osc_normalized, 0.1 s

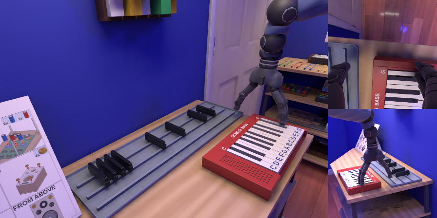R 731 -416 61, 1 1 -100, -100 -7 -1, 152, tips 0 -88 177, 15 87 178, -15 90 177. Base. Camera 442 356 438, 66 -61 -43, -69 -72 -3

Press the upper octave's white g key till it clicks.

[0.011, 0.006, 0.049, 0.000, 0.029, 0.000, -0.73, 0.000, 0.000, 0.000, 0.000, 0.000, 0.000, 0.000, 0.000, 0.000, 0.000, 0.000, 0.000]
